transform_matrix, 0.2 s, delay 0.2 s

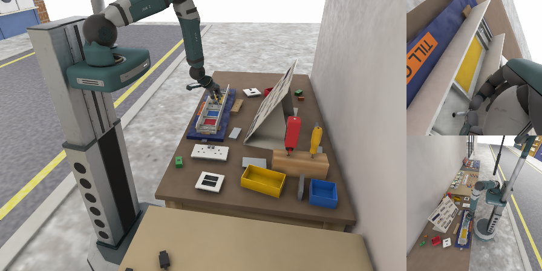R 369 435 46, 39 -7 -92, 10 99 -3, 0, tips 17 35 106, 19 54 108, 6 44 66. Base. Camera 728 -828 688, -28 79 -54, 95 32 -3
matrix: -0.914 0.100 0.393 0.369 0.079 0.994 -0.068 0.435 -0.398 -0.031 -0.917 0.046; gripper: 0.000; thumb: 0.017 0.035 0.106; index: 0.019 0.054 0.108; middle: 0.006 0.044 0.066
base: 0.000 0.000 0.000

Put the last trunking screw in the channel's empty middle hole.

matrix: -0.914 0.099 0.392 0.369 0.079 0.995 -0.068 0.435 -0.397 -0.031 -0.917 0.040; gripper: 0.001; thumb: 0.017 0.038 0.105; index: 0.020 0.051 0.106
